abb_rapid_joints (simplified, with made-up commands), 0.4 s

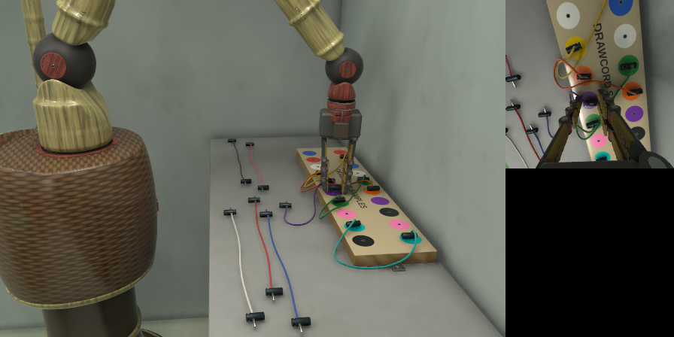R joints 23 29 27 85 0 39 94, 600 -240 50, 0 0 -100, 89 -46 0, 33. Torso joints 207. Base. Camera 56 -1056 475, 35 86 -37, 93 -37 0
MoveAbsJ [22.9,29.4,26.6,84.5,-0.1,39.2,94.3], v10, fine, tool0;
g_MoveTo 32.9;
Set_torso [206.7];
Set_base [0.0,0.0,0.0];

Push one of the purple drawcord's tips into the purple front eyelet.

MoveAbsJ [22.6,27.7,26.0,85.1,0.2,41.0,94.4], v60, fine, tool0;
g_MoveTo 34.6;
